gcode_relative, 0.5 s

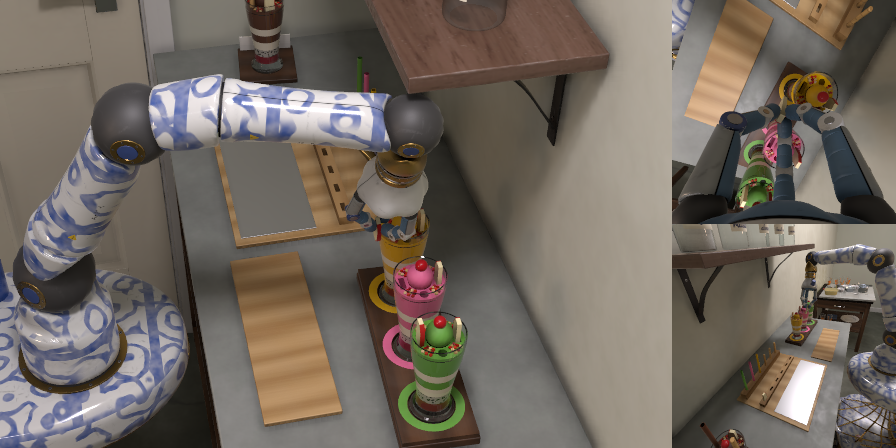R 508 -74 1056, -2 38 -93, 100 -2 -3, 7, tips 0 -13 147, 9 5 147, -8 6 146. Base. Camera 207 -1151 2053, 16 73 -67, 98 -21 0

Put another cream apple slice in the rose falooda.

G91 G1 X19.6 Y-65.7 Z-0.8 A-4.6 B0.0 C-0.4 S0.0
